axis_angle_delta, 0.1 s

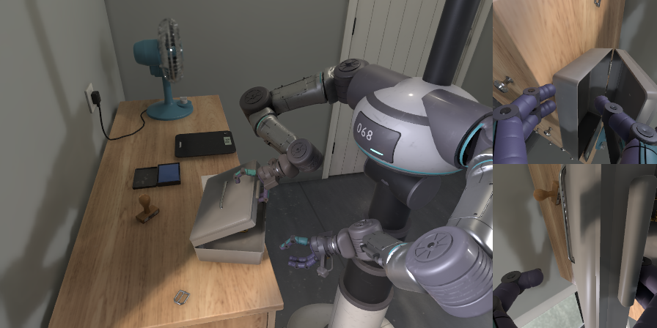R 325 -158 150, 70 -39 -60, -52 30 -80, 45, tips 0 -28 84, 8 28 86, -8 28 86. L 290 6 82, 64 -57 -51, 39 -34 86, 30, tips 0 21 96, 8 -20 97, -8 -20 97. Camera 586 413 642, -36 -75 -55, -90 43 0

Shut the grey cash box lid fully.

right position: -1.6 0.7 -2.0; rotation: -0.51 -0.84 -0.20 2.5; gripper: 5.1; thumb: 0.0 -0.4 0.2; index: 0.0 0.4 0.2; middle: 0.0 0.5 0.2
left position: 0.1 1.9 0.1; rotation: 0.00 0.01 -1.00 3.0; gripper: 3.6; thumb: 0.0 0.4 0.0; index: 0.0 -0.4 0.0; middle: 0.0 -0.4 0.0
